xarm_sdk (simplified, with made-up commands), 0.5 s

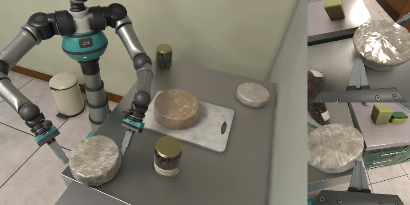R 588 -193 1016, 62 35 -70, 51 -86 2, 0. L 625 31 1015, 45 -53 -72, -77 -64 -2, 0. Camera 1214 -55 1798, -70 26 -66, 34 94 0
right.set_servo_cartesian([588.2, -193.1, 1016.1, 178.4, -45.7, 31.7])
right.set_gripper_position(0)
left.set_servo_cartesian([625.3, 30.8, 1015.1, -178.8, -44.0, -50.9])
left.set_gripper_position(0)

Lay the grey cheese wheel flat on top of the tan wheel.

right.set_servo_cartesian([589.5, -176.9, 1032.2, 179.7, -47.7, 32.1])
left.set_servo_cartesian([622.3, 16.3, 1030.0, -180.0, -45.8, -51.3])
